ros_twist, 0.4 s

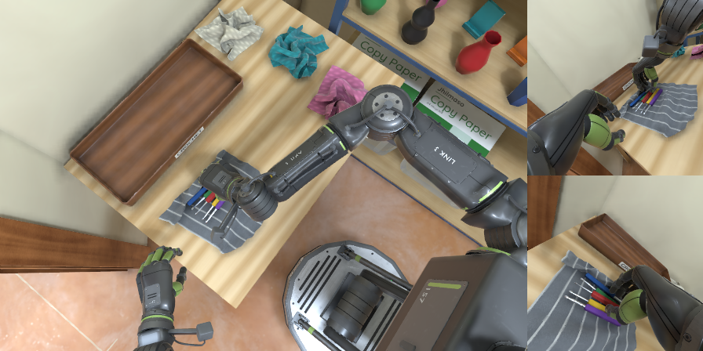R 577 7 54, 8 0 -100, 100 -4 8, 21, tips 15 29 125, 21 65 125, 4 65 126, -13 65 122, -28 68 109. L 528 194 108, 12 -41 -91, -80 50 -33, 24, tips 15 -27 124, 21 -66 126, 4 -67 125, -13 -67 122, -28 -69 109. Base. Camera 375 97 933, 14 -21 -97, -81 -59 1

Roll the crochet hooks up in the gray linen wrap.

right_twist: {linear: {x: 0.038, y: -0.076, z: 0.038}, angular: {x: 0.15, y: -0.01, z: 0.23}}
right_gripper: {position: 0.026}
right_thumb: {thumb_x: 0.000, thumb_y: -0.003, thumb_z: 0.000}
right_index: {index_x: 0.000, index_y: 0.003, index_z: 0.000}
right_middle: {middle_x: 0.000, middle_y: 0.005, middle_z: 0.000}
right_ring: {ring_x: 0.000, ring_y: 0.006, ring_z: 0.000}
right_little: {little_x: 0.000, little_y: 0.005, little_z: 0.000}
left_twist: {linear: {x: 0.115, y: -0.027, z: -0.020}, angular: {x: 0.12, y: 0.17, z: 0.28}}
left_gripper: {position: 0.025}
left_thumb: {thumb_x: 0.000, thumb_y: 0.000, thumb_z: 0.000}
left_index: {index_x: 0.000, index_y: 0.000, index_z: 0.000}
left_middle: {middle_x: 0.000, middle_y: 0.000, middle_z: 0.000}
left_ring: {ring_x: 0.000, ring_y: 0.000, ring_z: 0.000}
left_little: {little_x: 0.001, little_y: -0.003, little_z: 0.000}
cmd_vel: {linear: {x: 0.000, y: 0.000}, angular: {z: 0.000}}
